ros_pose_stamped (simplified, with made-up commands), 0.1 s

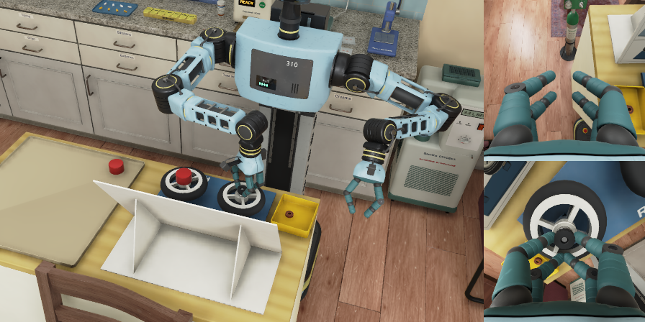R 447 8 100, 0 -1 -100, -65 -76 1, 22, tips 19 -19 130, 19 20 131, -19 5 130, -19 -6 130. L 469 333 141, 65 -1 -76, -1 -100 0, 24, tips 19 20 130, 19 -21 131, -19 -20 131, -19 20 131. Base. Camera 1494 293 1112, -73 -21 -64, -31 95 4
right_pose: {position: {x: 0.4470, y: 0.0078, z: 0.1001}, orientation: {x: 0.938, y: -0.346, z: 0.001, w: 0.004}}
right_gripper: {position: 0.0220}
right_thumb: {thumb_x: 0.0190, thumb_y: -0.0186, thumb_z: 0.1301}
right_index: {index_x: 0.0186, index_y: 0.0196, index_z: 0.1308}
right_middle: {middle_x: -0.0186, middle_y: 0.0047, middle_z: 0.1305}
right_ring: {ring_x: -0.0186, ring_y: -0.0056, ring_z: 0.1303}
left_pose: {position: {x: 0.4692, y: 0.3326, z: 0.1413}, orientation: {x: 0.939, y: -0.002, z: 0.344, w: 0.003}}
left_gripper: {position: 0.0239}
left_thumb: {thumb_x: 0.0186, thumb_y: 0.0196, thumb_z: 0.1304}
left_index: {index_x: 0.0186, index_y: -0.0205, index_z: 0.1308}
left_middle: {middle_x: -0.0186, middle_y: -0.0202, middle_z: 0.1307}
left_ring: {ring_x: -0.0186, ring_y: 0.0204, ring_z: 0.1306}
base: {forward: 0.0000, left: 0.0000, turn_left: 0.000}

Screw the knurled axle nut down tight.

right_pose: {position: {x: 0.4507, y: 0.0113, z: 0.1006}, orientation: {x: 0.885, y: -0.465, z: 0.000, w: 0.000}}
right_gripper: {position: 0.0066}
right_thumb: {thumb_x: 0.0191, thumb_y: -0.0042, thumb_z: 0.1249}
right_index: {index_x: 0.0186, index_y: -0.0047, index_z: 0.1207}
right_middle: {middle_x: -0.0186, middle_y: -0.0167, middle_z: 0.1182}
right_ring: {ring_x: -0.0186, ring_y: 0.0155, ring_z: 0.1182}
left_pose: {position: {x: 0.4690, y: 0.3325, z: 0.1414}, orientation: {x: 0.939, y: -0.002, z: 0.344, w: 0.003}}
left_gripper: {position: 0.0242}
left_index: {index_x: 0.0186, index_y: -0.0212, index_z: 0.1311}
left_middle: {middle_x: -0.0186, middle_y: -0.0204, middle_z: 0.1306}
left_ring: {ring_x: -0.0186, ring_y: 0.0210, ring_z: 0.1305}
base: {forward: -0.0001, left: -0.0002, turn_left: 0.000}
